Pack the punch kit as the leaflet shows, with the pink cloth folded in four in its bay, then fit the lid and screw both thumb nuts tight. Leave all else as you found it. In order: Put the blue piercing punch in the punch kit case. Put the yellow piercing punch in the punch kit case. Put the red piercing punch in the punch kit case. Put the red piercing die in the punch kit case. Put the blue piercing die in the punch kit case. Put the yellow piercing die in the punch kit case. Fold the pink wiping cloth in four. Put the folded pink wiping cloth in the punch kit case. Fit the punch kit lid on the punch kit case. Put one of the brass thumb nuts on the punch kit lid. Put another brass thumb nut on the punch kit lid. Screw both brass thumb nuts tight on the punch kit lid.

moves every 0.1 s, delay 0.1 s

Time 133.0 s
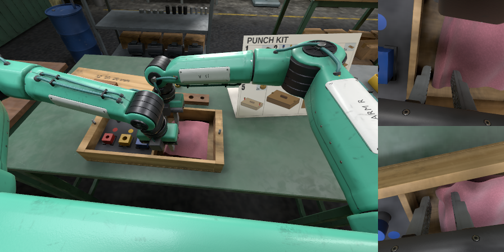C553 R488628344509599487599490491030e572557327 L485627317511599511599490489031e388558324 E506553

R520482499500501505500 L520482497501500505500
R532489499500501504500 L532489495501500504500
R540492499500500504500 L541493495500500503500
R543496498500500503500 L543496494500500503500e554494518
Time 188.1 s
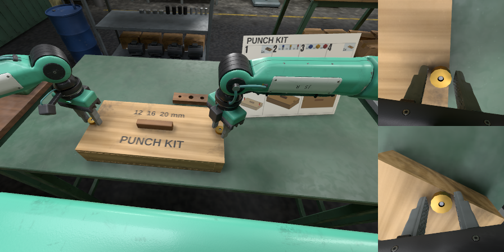C553 R529615327500600500570500428038e621556311 L421614336500600499400500506038e349556277 E506553

R501499499501444501500 L501499499501445501500
R501500499501444500500 L501499499500445500500
R501500499500445500500e498499501 L500499499500444500500
R501499499500444501500 L500499499500444501500
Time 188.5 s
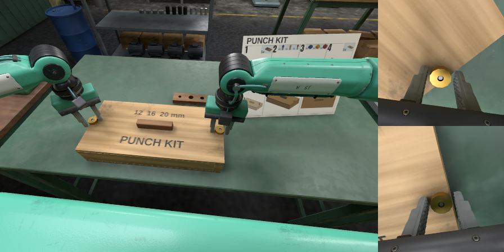C553 R529615327500600500600500505038e620556312 L421614336501600500429500429038e349557276 E506553

R501499499501444501500 L501499499500444501500e501496502
R501499499501445501500 L502499499500444501500
R501499499500445500500 L501498499500445501500
R501499499500444500500 L500499499500445501500
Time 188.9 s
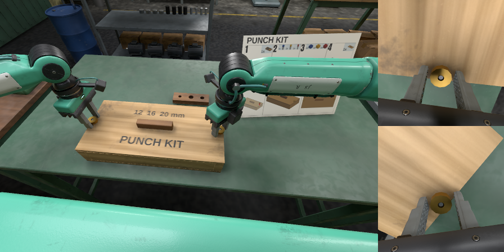C553 R529614327500600500571500571038e621557311 L421614336500600500496500400038e349555277 E506553

R500500499500444501500e501501500 L500499499500444500500
R501500499500445501500 L501499499500444500500
R501499499501445501500 L501499499500445501500
R501499499501444501500 L501499499500445501500
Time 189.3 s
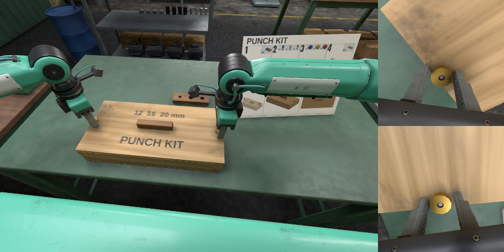C553 R530615327501600500484500599038e621558312 L421615336500600500579500439038e349557277 E506553

R501499499500444501500e500500500 L501499499500444501500e501498502
R500499499500445500500 L501499499500444501500
R500499499501444500500 L501498499501444501500
R501500499500444501500 L501499499501444500500
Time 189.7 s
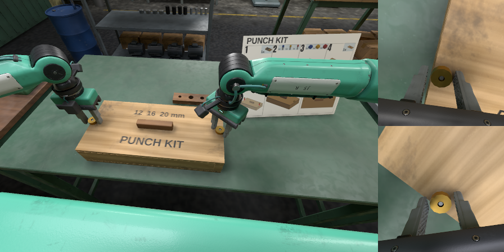C553 R529615327501600500415500553038e620558312 L421614336500600500598500519038e349556277 E506553

R501500499500444501500e502500500 L501499499500444500500e501497501
R501499499501445501500 L501499499500445501500
R501499499501445500500 L501498499500445501500
R501499499500444500500 L501499499500445500500
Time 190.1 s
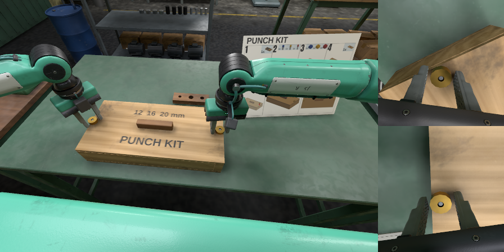C553 R529615327500600500404500472038e621558311 L421614336499600500551500586038e349556277 E506553

R500499499500444500500 L500499499501444500500
R500499499501448501462e499499500 L500499499501448501462
R501500499501468501500 L501499498500468501500e501496502
R502499499500489500500 L501499499500489500500
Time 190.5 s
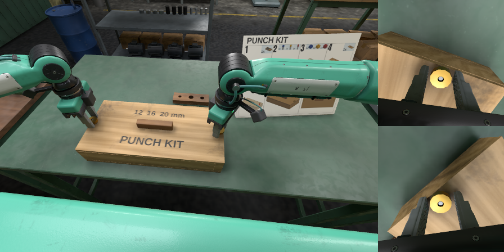C553 R529614327500600500452500412029e621558311 L421614336500600500476500597029e349555277 E506553

R501499499
hold
hold
R501499499500525500500 L501499499500525500500
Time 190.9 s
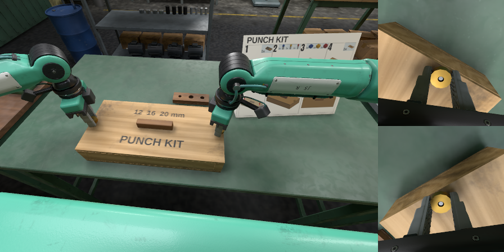C553 R529614327500600500456500410027e621558311 L421614336500600500472500596028e349555277 E506553

R501499499499550499500 L501499499500550500500
R501499499499558499500 L501499499500558500500
R501499499500559500500 L501499499500558499500
R501499499500558500500 L501499498499558499500e501498502
